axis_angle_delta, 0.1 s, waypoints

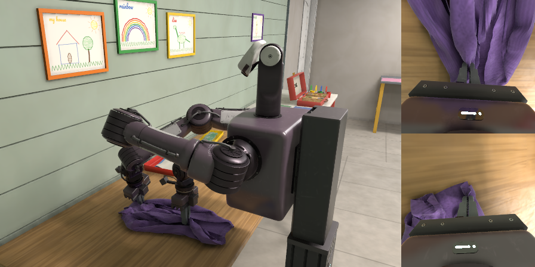R 585 -18 801, 18 -38 -91, -3 -93 38, 2. L 336 17 812, 0 -4 -100, 1 -100 4, 5. Base. Camera -254 885 1486, 49 -81 -31, -85 -52 0

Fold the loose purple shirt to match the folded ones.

right position: 0.0 0.0 0.0; gripper: 0.0
left position: 0.0 0.0 0.0; rotation: -0.98 0.16 -0.07 0.9; gripper: 0.0
base: 0.0 0.0 0.0
